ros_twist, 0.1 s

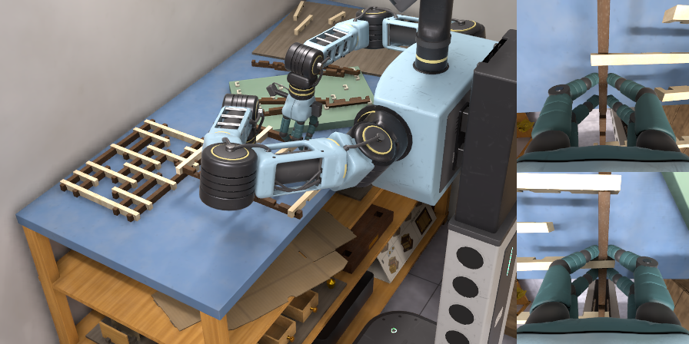R 372 -12 893, 10 1 -100, 1 -100 -1, 5, tips 19 -10 130, 19 11 131, -19 10 130, -19 -11 131. L 376 209 892, 9 -6 -99, -1 -100 6, 5, tips 19 11 130, 19 -11 131, -19 -11 131, -19 11 131. Base. Camera -428 1231 1911, 48 -64 -60, -83 -56 -6

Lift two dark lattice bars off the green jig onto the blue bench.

right_twist: {linear: {x: 0.000, y: -0.003, z: 0.000}, angular: {x: 0.00, y: 0.00, z: 0.00}}
right_gripper: {position: 0.000}
right_thumb: {thumb_x: 0.000, thumb_y: 0.000, thumb_z: 0.000}
right_index: {index_x: 0.000, index_y: 0.000, index_z: 0.000}
right_middle: {middle_x: 0.000, middle_y: 0.000, middle_z: 0.000}
right_ring: {ring_x: 0.000, ring_y: 0.000, ring_z: 0.000}
left_twist: {linear: {x: 0.000, y: -0.003, z: 0.001}, angular: {x: 0.00, y: 0.00, z: 0.00}}
left_gripper: {position: 0.000}
left_thumb: {thumb_x: 0.000, thumb_y: 0.000, thumb_z: 0.000}
left_index: {index_x: 0.000, index_y: 0.000, index_z: 0.000}
left_middle: {middle_x: 0.000, middle_y: 0.000, middle_z: 0.000}
left_ring: {ring_x: 0.000, ring_y: 0.000, ring_z: 0.000}
cmd_vel: {linear: {x: 0.000, y: 0.020}, angular: {z: 0.00}}
